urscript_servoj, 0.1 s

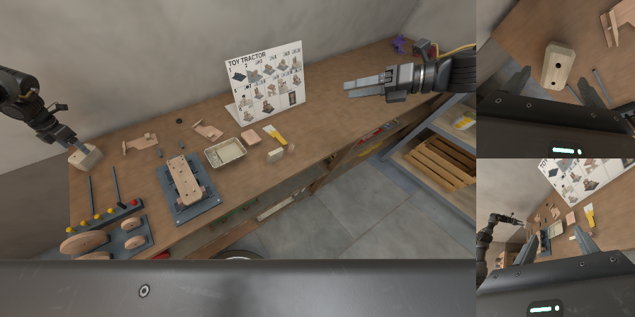R joints 74 71 -55 107 -53 22 -58, 557 -316 1123, 43 75 -51, 43 -66 -61, 70. L joints 94 48 -129 41 -67 28 -111, 552 640 872, 0 0 -100, -32 -95 0, 92. Torso joints 727. Base. Head 0 55. Camera 122 0 1412, 57 0 -82, 0 -100 0
servoj([1.2906, 1.2330, -0.9564, 1.8724, -0.9313, 0.3862, -1.0061]) # right
rq_move(93) # right
servoj([1.6476, 0.8362, -2.2525, 0.7123, -1.1674, 0.4959, -1.9339]) # left
rq_move(41) # left
set_torso([0.727])
set_base([0.000, 0.000, 0.0000])
set_head([-0.0018, 0.9592])

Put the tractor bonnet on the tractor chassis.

servoj([1.2910, 1.2320, -0.9566, 1.8718, -0.9320, 0.3856, -1.0061]) # right
servoj([1.5831, 0.8221, -2.2446, 0.6832, -1.1163, 0.5053, -1.9272]) # left
set_base([0.000, 0.000, -0.0003])
